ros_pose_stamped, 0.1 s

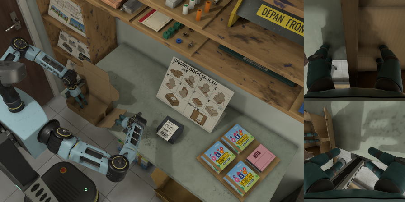R 428 -276 75, 5 54 -84, 8 -84 -53, 57, tips 19 -37 119, 19 37 119, -19 36 119, -19 -37 119. L 415 110 13, 0 -2 -100, 2 -100 2, 112, tips 19 66 131, 19 -66 131, -19 -66 131, -19 66 131. Base. Camera -183 -880 1541, 48 33 -82, 61 -79 4
right_pose: {position: {x: 0.4279, y: -0.2757, z: 0.0746}, orientation: {x: -0.960, y: -0.029, z: -0.036, w: 0.278}}
right_gripper: {position: 0.0569}
right_thumb: {thumb_x: 0.0186, thumb_y: -0.0366, thumb_z: 0.1187}
right_index: {index_x: 0.0186, index_y: 0.0366, index_z: 0.1192}
right_middle: {middle_x: -0.0186, middle_y: 0.0363, middle_z: 0.1185}
right_ring: {ring_x: -0.0186, ring_y: -0.0368, ring_z: 0.1188}
left_pose: {position: {x: 0.4153, y: 0.1101, z: 0.0134}, orientation: {x: 1.000, y: 0.008, z: 0.001, w: 0.008}}
left_gripper: {position: 0.1117}
left_thumb: {thumb_x: 0.0186, thumb_y: 0.0657, thumb_z: 0.1311}
left_index: {index_x: 0.0186, index_y: -0.0662, index_z: 0.1310}
left_middle: {middle_x: -0.0186, middle_y: -0.0662, middle_z: 0.1310}
left_ring: {ring_x: -0.0186, ring_y: 0.0659, ring_z: 0.1311}
base: {forward: 0.0000, left: 0.0000, turn_left: 0.000}

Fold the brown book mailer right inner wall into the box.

right_pose: {position: {x: 0.4277, y: -0.2421, z: 0.0602}, orientation: {x: -0.955, y: -0.028, z: -0.037, w: 0.293}}
right_gripper: {position: 0.0564}
right_thumb: {thumb_x: 0.0188, thumb_y: -0.0370, thumb_z: 0.1193}
right_index: {index_x: 0.0186, index_y: 0.0364, index_z: 0.1187}
right_middle: {middle_x: -0.0186, middle_y: 0.0366, middle_z: 0.1186}
right_ring: {ring_x: -0.0186, ring_y: -0.0363, ring_z: 0.1185}
left_pose: {position: {x: 0.4144, y: 0.1112, z: 0.0088}, orientation: {x: 1.000, y: 0.006, z: -0.001, w: 0.002}}
left_thumb: {thumb_x: 0.0186, thumb_y: 0.0647, thumb_z: 0.1313}
left_index: {index_x: 0.0186, index_y: -0.0646, index_z: 0.1312}
left_middle: {middle_x: -0.0186, middle_y: -0.0660, middle_z: 0.1316}
left_ring: {ring_x: -0.0186, ring_y: 0.0607, ring_z: 0.1329}
base: {forward: 0.0000, left: 0.0001, turn_left: 0.000}
